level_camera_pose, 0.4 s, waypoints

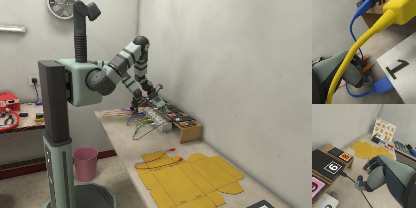R 95 470 1182, 42 88 20, 43 0 -90, 14, tips 14 21 91, 14 59 92, 5 37 62, -8 34 55. L -116 644 1550, 17 98 12, 54 1 -84, 11, tips 14 -23 90, 15 -56 91, 5 -36 62, -8 -34 55. Base. Camera 647, 3 33 94, 100 -8 0
R524618545542588520543500410014t500500500i500500500m500500500r500500500 L471661638517598512554501416011t500500500i500500500m500500500r500500500 B500500500

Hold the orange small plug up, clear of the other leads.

R524618546542588520543500410015r500500499 L472663636517598511554500416011i499500500m500500499
